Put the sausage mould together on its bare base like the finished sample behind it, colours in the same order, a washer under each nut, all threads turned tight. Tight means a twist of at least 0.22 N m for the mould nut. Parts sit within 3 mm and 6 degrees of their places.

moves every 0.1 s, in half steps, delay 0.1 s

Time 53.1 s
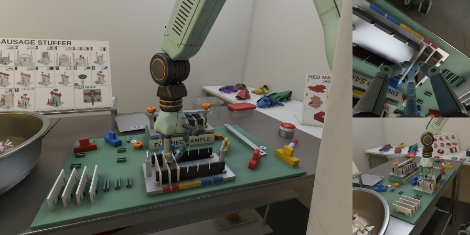C520 R497575359503600500403503475002t500489647i506504647m493504646e532445317

R500510500t500511494m504492496
R500508500
hold
hold
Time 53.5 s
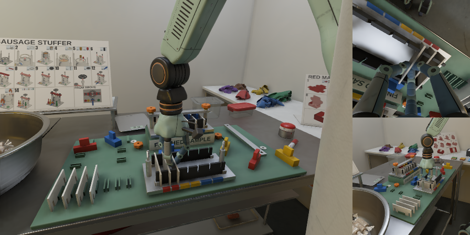C520 R497577359503600500403503475002t500489647i506504647m493504646e531446318

hold
Rt500506498i497496498m502496499
Rt500500501i499500500m501500500
Rt500498500i502501500m498501500
Rt500496499i504502499m496502499
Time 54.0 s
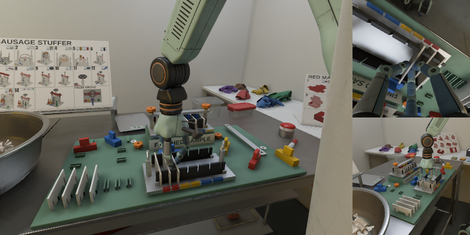C520 R497577359503600500403503475004t500488648i507505647m493505647e531445318

Rt500493498i509504499m493503499
Rt500494499i509504500m493503500
Rt500498500i506503501
Ri504502501m496503501
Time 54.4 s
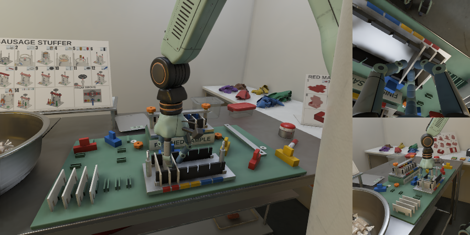C520 R497577359503600500403503475017t500481646i514507646m487507646e531445318

R497484500
R496456499i502502501m497503501
R479436494m499501501
R452430486i499500500m501499500
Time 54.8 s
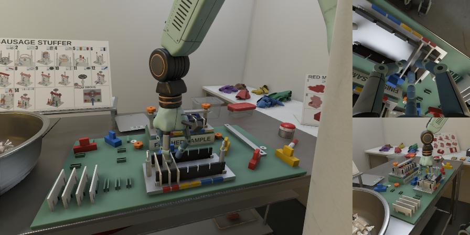C520 R496570359503600500403503475021t500482647i516509647m483510647e533444315

R424440479
R407460475499500502500
R398482473
R393494472500500503500
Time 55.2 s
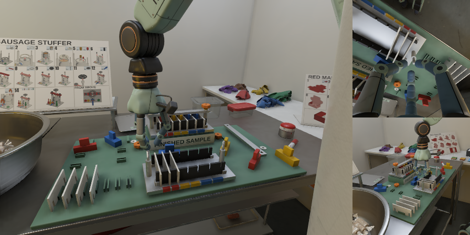C520 R478559354502600500403502475020t500482647i516509647m484509647e532442310

R393504472
R393516469499500504500
R403534473
R415554477
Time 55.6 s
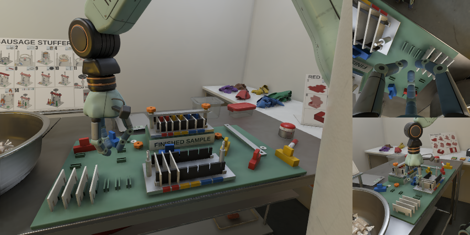C520 R455561347501600500403501475020t500482647i515509647m484509647e520448312

R437564485500500503500
R468562492
R491544498
R500520500
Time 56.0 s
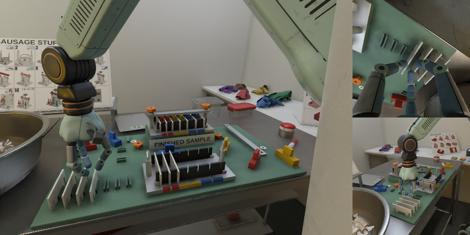C520 R444574344501600500403501475020t500482647i515509647m484509647e507456315

hold
hold
hold
hold
R500512500
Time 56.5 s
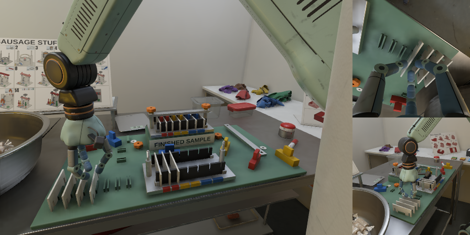C520 R444575344500600500403500475020t500482647i515509647m484509647e506457316

R501522498502500501500
R501526498
R500522500
R499514502
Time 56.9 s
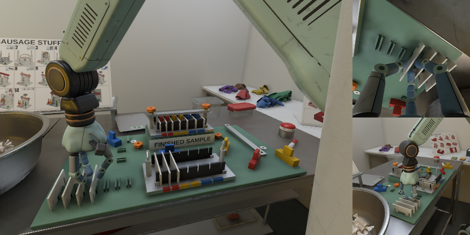C520 R444579344500600501403500475020t500482647i515509647m484509647e505458316

hold
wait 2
Rt500506500i496497500m504498500
hold
Rt500506500i495497500m504498500
